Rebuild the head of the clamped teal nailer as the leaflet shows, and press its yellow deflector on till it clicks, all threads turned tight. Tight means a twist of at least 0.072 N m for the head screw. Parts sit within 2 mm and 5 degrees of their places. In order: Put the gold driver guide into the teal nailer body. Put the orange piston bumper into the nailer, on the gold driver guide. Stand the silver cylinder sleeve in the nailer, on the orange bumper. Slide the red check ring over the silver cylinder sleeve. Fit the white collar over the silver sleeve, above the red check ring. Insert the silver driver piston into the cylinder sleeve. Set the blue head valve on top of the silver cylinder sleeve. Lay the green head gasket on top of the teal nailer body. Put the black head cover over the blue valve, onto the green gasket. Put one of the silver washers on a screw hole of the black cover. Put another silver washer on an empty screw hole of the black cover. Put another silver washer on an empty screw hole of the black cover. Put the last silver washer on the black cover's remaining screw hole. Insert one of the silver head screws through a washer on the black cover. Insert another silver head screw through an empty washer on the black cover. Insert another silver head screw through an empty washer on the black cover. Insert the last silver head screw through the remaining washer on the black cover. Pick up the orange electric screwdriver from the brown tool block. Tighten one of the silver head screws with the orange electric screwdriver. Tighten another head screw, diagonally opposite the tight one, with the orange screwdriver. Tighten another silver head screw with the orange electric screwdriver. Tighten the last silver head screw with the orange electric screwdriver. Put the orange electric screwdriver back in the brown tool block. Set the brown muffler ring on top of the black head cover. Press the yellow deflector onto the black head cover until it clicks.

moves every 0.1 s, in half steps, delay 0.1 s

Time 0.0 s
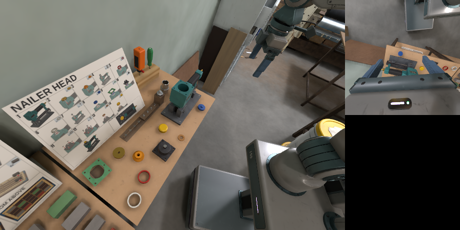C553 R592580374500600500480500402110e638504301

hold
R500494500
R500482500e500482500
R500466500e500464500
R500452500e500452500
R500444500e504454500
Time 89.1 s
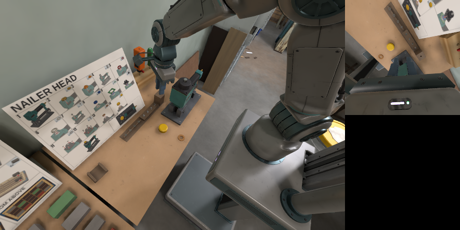C553 R503619361501600500450500586022e544505306

R437586471500464502500
R443590473500462502500e444560505
R449592475500464502500
R458592479500466502500
R468586485500470502500
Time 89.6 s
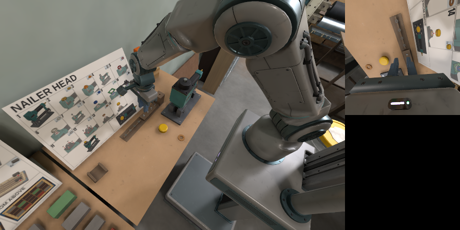C553 R489639355500600500427500569022e532518307

R482574492500474500500
R490562496500480500500
R496546498500486502500
R498530500500492502500
R500514500
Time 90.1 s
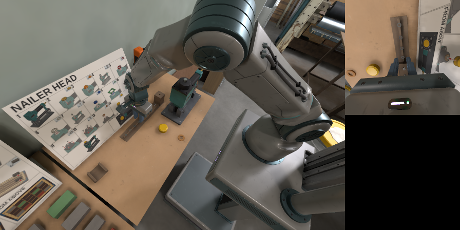C553 R486656353500600500416500554022e524529311

hold
hold
hold
R500510502
R500520502
R500522502
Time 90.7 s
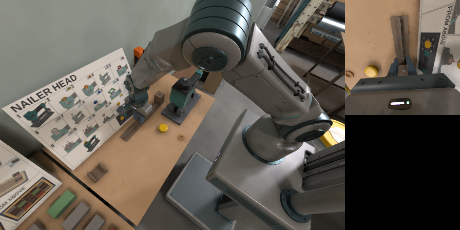C553 R486658353500600500415500553022e522531312

R500516500
R500508500
R500504500
hold
R500500500500500500487
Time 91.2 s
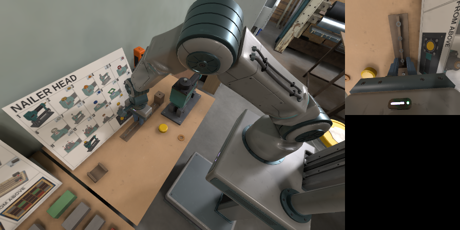C553 R486661353500600500415500553022e521532313

hold
hold
R502500500500500500497
hold
R500500500
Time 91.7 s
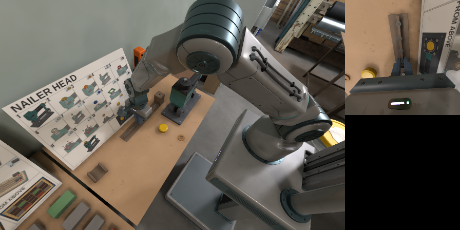C553 R486661353500600500415500553009e522532313

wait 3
R500482500500498500500
R502460500
R504432502500492500500
R508414506500484500500
R514398512500478500500
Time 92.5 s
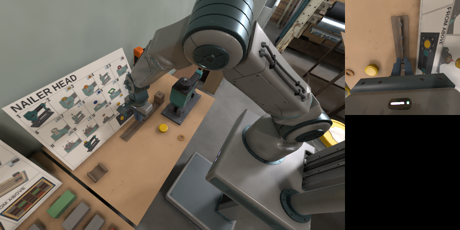C553 R486652354500600500413500550009e527524311

R526394519500476500500
R535394527500476500500
R545398533500476498500
R555404539500474498500e564438511
R563410545500474498500e566442515
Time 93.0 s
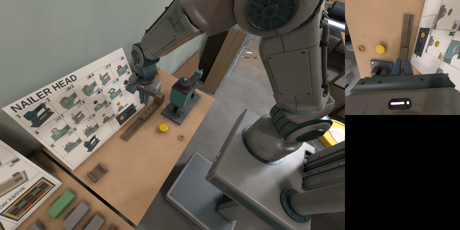C553 R494625360500600500405500531009e542506313

R569420552498476500500e568448521
R573426556500476500500e567452525
R577434558500476498500
R579438558500476498500
R583448562500476500500
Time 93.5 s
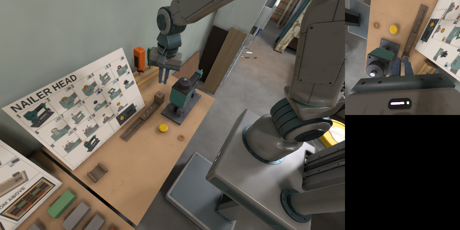C553 R512606373500600500400500509009e560494319

R583460562500476500500
R571500552500478498500
R547540535500482498500
R522564518
R508562506500496500500
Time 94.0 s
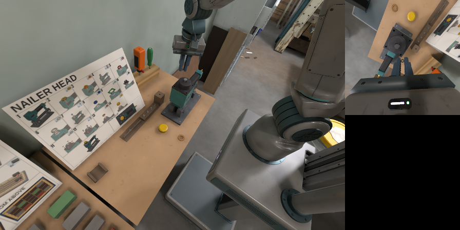C553 R529603384500600500400500491009e566492325

R502548500
R500532498
R500516500
hold
hold
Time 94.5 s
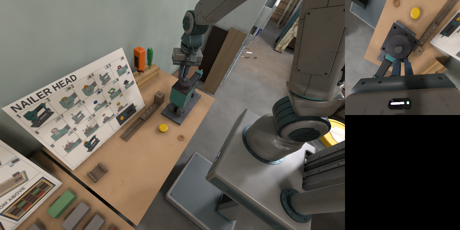C553 R530614385500600500401500490009e560495329

hold
R500500500
R500502500
R500506500
R500508500
R500506500
R500504500
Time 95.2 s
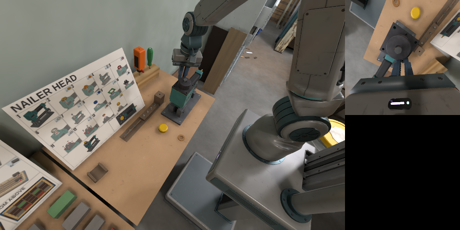C553 R530615385500600500401500490009e559496329

hold
hold
R500502500500500500507
R500500500
hold
hold
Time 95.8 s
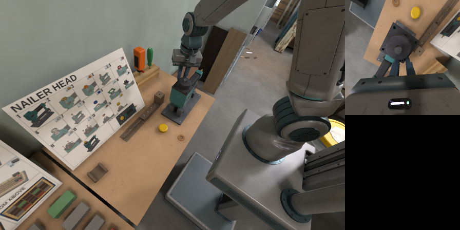C553 R530615385500600500401500490016e559495329

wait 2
R500482500
R502464500
R502438500
R498426498
R480426486500508500500
R461444469500516498500e515490466
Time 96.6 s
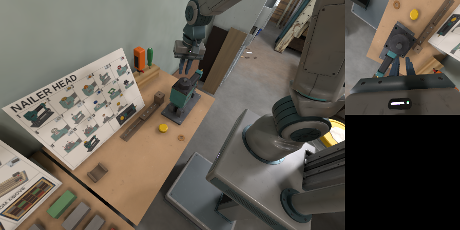C553 R529603385500600500400500490016e568491324

R439484453500522498500e483506468
R429526442500524500506e457518471
R425554440500524500500
R427562440500524500500
R429566442500524500500
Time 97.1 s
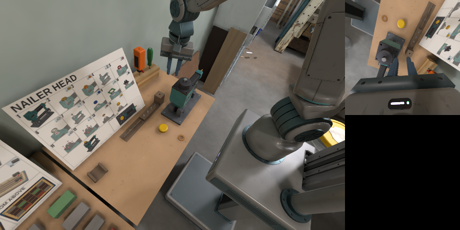C553 R513605372500600500400500510022e558495317

R431566444500526502500
R435570447500526502500
R437572449500524500500
R439576451500524500500
R441580453500524502500
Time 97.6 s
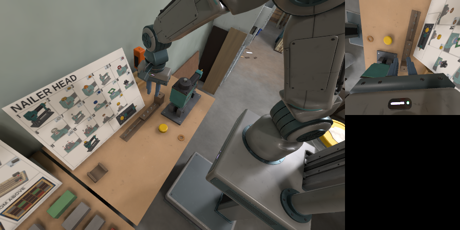C553 R496622359501600500405501531022e541507311

R445584455500524502500
R451588461500524502500
R461588467500524500500
R471584475500522500500
R480572484500518502500
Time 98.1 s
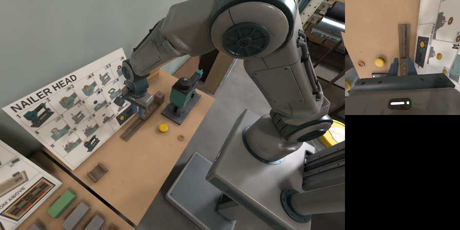C553 R484644349501600500414501551022e527523306

R490560492500514502500
R496544498500508502500
R498530500500506500500
R498514500
hold
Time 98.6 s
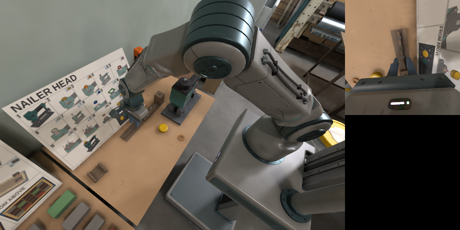C553 R482657347500600500419500559022e522531307

hold
hold
hold
R500510500e496508498
R500520500e492516500
R500524500e492516502
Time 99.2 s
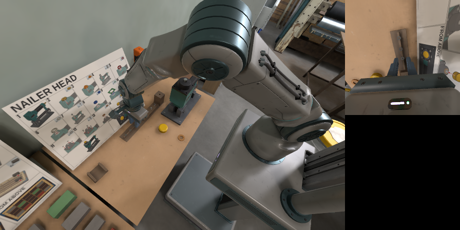C553 R482658347500600500419500559022e522532307

R500518500e494510504
Re496506502
R500504502
hold
hold
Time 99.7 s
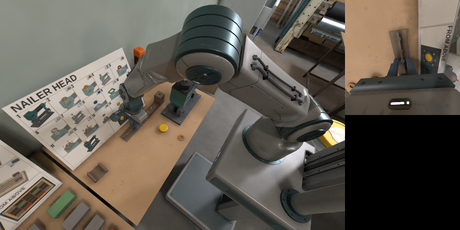C553 R482661347500600500419500559022e521534307

R500500500500500500487
hold
hold
R500498500500500500497
hold
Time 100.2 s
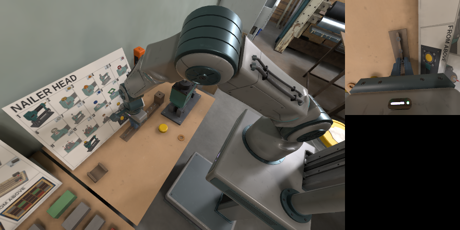C553 R481661347500600500419500559009e521534307

hold
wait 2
R502484500
R502466502
R506440504500506502500
R512426504500510500500
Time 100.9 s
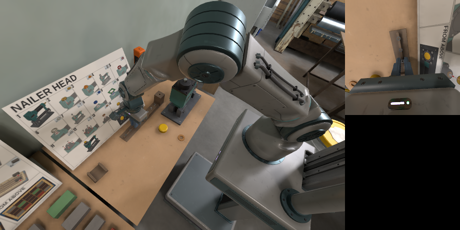C553 R482657347500600500419500559009e523529306

R524412511500514500500
R538408517500516498500
R549406525500518500500
R555410529500518500500
R561416531500518500500e556442497
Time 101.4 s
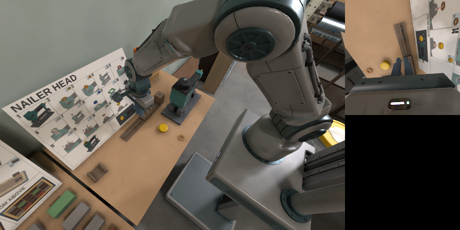C553 R489636350500600500427500568009e533516304

R565420533500518498500
R569424536500518498500
R573426538500518498500
R575430540500518498500
R575432540500518500500
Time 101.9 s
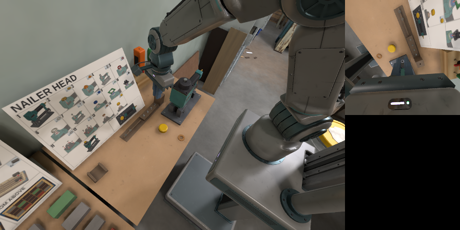C553 R508614360500600500440500580009e552499306

R577434540500520500500
R581438540500518498500
R583444542500518498500
R585452544500518498500
R587478546500518500500e546480517
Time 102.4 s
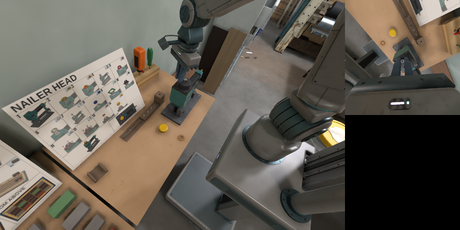C553 R526600369500600500453500588009e566491309

R581506542500518500500
R555544529500516498500
R528568515500510498500
R508572504500506498500
R502558500
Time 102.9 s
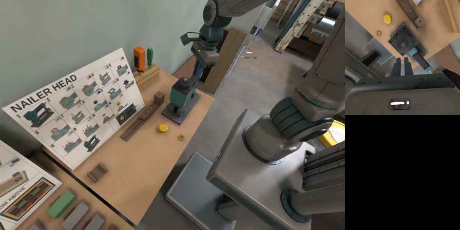C553 R542604377500600500465500594009e568490314

R500542500
R500528500
R498514500
hold
hold
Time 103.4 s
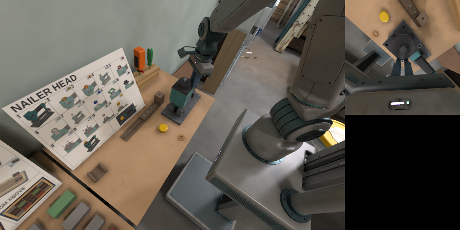C553 R542614377500600500466500594009e560494317

hold
hold
R500502502
R500504502
R500506502
R500506500
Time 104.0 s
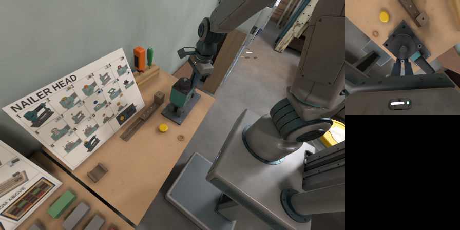C553 R542615377500600500466500594009e560494317

hold
hold
R500500500500500500507
hold
hold
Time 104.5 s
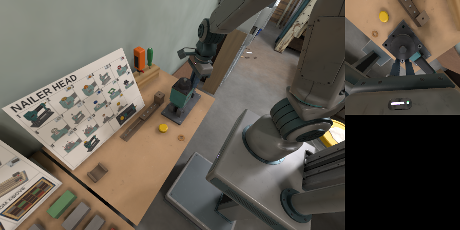C553 R542615377500600500466500594016e560494317

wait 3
R500482500
R500462500
R502438500
R498426496500498500500
R478424486500494500500
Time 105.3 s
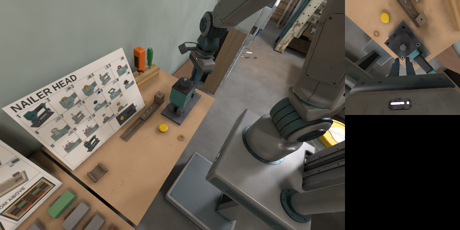C553 R542606377500600500466500594016e568490314

R453436473500488500500
R429472460500484498500
R413508452500482498506
R407534446500482500500
R409542446498482500500
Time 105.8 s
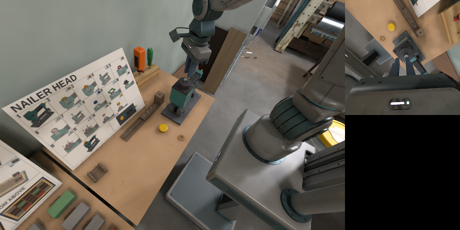C553 R529597370500600500457500590022e569489309

R413548448498482500500
R413552450500482502500e432540477
R415554452500482502500
R417556452500482502500
R419562454500482502500
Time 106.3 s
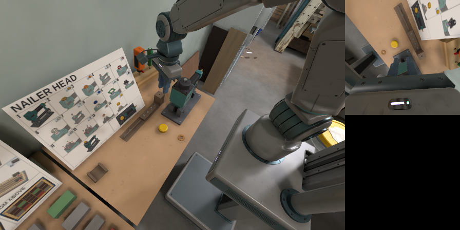C553 R505611356501600500442500581022e550501302

R423568454500482502500
R427574458500482500500
R433578463500482500500
R441586467500482502500
R449592471500482502500
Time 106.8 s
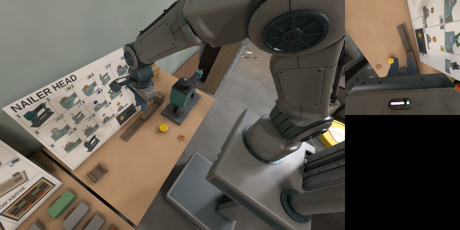C553 R486629345501600500430501571022e534516299

R460592477500484502500
R472588483498484502500
R484576492498488502500
R492562496500490502500
R496546498500492500500e482532502
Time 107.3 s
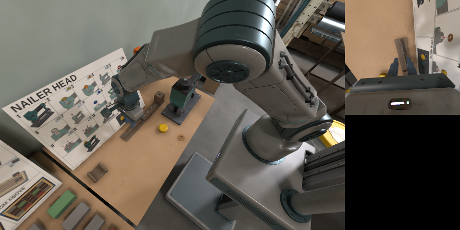C553 R478650341500600500421501562022e525527301

R498532498
hold
R500504502500500502500
hold
hold
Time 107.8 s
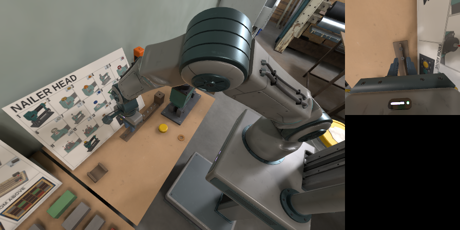C553 R478657341500600500419500559022e522532302

R500500500
R500506500
R500516500
R500522500
R500520500
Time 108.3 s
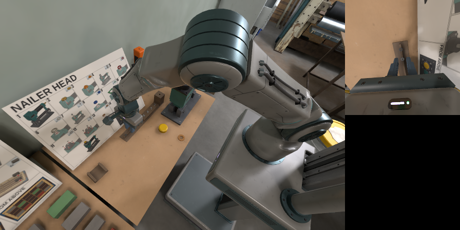C553 R478659341500600500419500559022e521534303

R500512500
R500506500
hold
hold
R500500500500500500487
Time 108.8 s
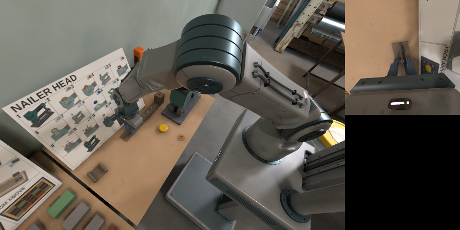C553 R477661341500600500419500559022e521535303

hold
hold
R500500500500500500497
hold
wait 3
R502482500
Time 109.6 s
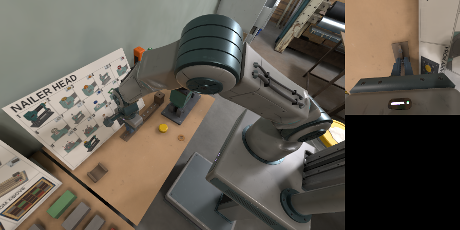C553 R477661341500600500419500559009e521535303

R504462500500498500500
R512438504500490500500
R524424511500482500500
R540414519500478500500
R555412525500474500500
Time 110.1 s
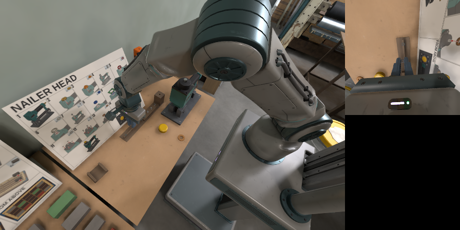C553 R482646342500600500413500550009e528523303

R567416529500472500500
R573420534500472500500
R579424536500472498500
R581426534500472498500
R581428534500472498500
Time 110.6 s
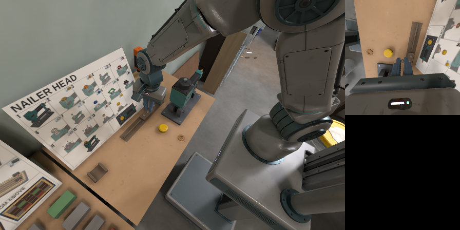C553 R499628349500600500405500530009e542507308

R583430536500472500500
R585432538500472498500
R585434538500472498500
R587436538500472498500
R585444538500474500500
